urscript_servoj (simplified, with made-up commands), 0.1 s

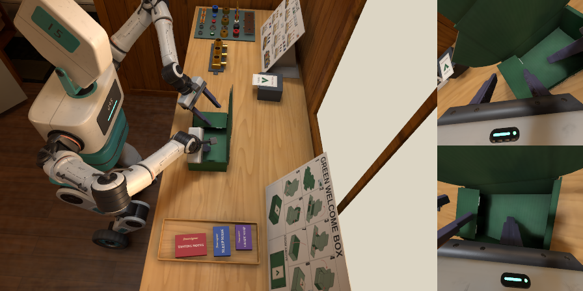R joints 116 30 -120 105 -72 36 66, 497 -1 19, 23 51 -83, 6 -86 -51, 0. L joints 136 29 -125 120 -96 62 61, 503 129 92, 58 4 -82, -36 -88 -30, 76. Torso joints 246. Base. Camera 596 -701 1029, -4 58 -81, 99 11 2
right: servoj([2.0173, 0.5222, -2.0912, 1.8268, -1.2529, 0.6252, 1.1547])
right: rq_move(255)
left: servoj([2.3754, 0.5115, -2.1774, 2.0916, -1.6796, 1.0847, 1.0727])
left: rq_move(104)
set_torso([0.246])
set_base([0.000, 0.000, 0.0000])

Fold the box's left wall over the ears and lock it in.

right: servoj([2.0100, 0.5107, -2.0901, 1.8143, -1.2455, 0.6375, 1.1448])
right: rq_move(254)
left: servoj([2.3507, 0.4745, -2.2185, 2.0879, -1.6997, 1.1144, 1.0171])
left: rq_move(106)
set_torso([0.244])
set_base([0.000, 0.000, -0.0001])
